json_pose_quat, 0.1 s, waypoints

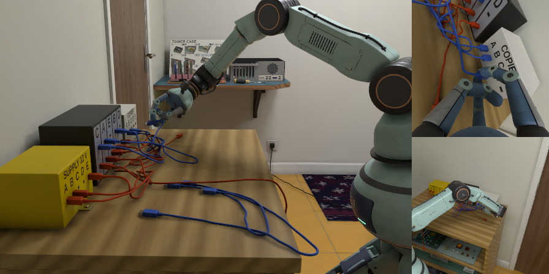R 590 -259 884, 64 61 -47, 75 -62 21, 16, tips 0 28 101, 10 2 143, -10 0 142. Base. Camera 405 944 1160, 2 -96 -26, -100 -2 -1
{"arm": {"position": [0.590, -0.259, 0.884], "rotation": [0.134, -0.753, -0.412, -0.495], "gripper": 0.016, "thumb": [0.000, 0.028, 0.101], "index": [0.010, 0.002, 0.143], "middle": [-0.010, 0.000, 0.142]}, "base": [0.000, 0.000, 0.000]}

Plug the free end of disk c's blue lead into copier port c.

{"arm": {"position": [0.593, -0.259, 0.883], "rotation": [0.167, -0.710, -0.393, -0.560], "gripper": 0.013, "index": [-0.008, -0.001, 0.133], "middle": [0.008, -0.001, 0.133]}}
